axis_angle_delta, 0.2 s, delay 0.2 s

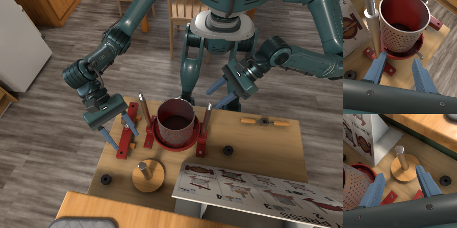R 619 -253 961, 46 54 -70, 76 -65 -1, 56. L 439 -14 960, 36 -64 -68, -87 -49 1, 47. Base. Camera 806 -61 1472, -49 -13 -86, -19 98 -4

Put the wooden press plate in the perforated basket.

right position: 2.0 1.8 -1.5; rotation: 0.11 -0.67 0.74 0.8
left position: 2.9 6.8 -5.9; rotation: -0.01 -0.01 -1.00 6.8; gripper: 5.7
base: 0.0 0.0 0.0
